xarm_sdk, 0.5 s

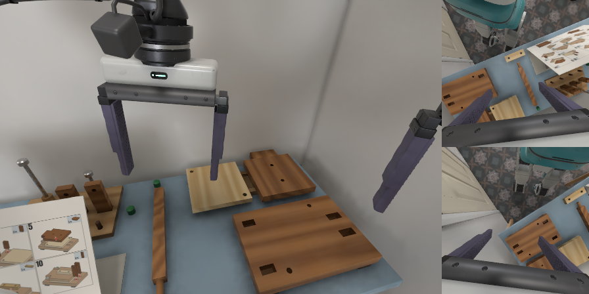R 419 -136 314, 0 0 -100, 0 100 0, 128. L 334 230 319, -6 6 -100, -46 88 8, 128. Base. Camera 148 41 531, 73 38 -56, 47 -89 0
right.set_servo_cartesian([418.7, -136.2, 313.5, 179.9, 0.0, -180.0])
right.set_gripper_position(850)
left.set_servo_cartesian([334.3, 230.1, 318.6, 175.6, -1.5, -152.4])
left.set_gripper_position(850)
base.move(0.0, 0.0, 0.0)

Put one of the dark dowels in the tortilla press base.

right.set_servo_cartesian([418.8, -135.9, 313.4, 180.0, 0.0, -180.0])
left.set_servo_cartesian([324.8, 339.1, 232.8, 170.7, 3.9, -115.0])
left.set_gripper_position(236)
base.move(-0.3, 0.0, 0.0)
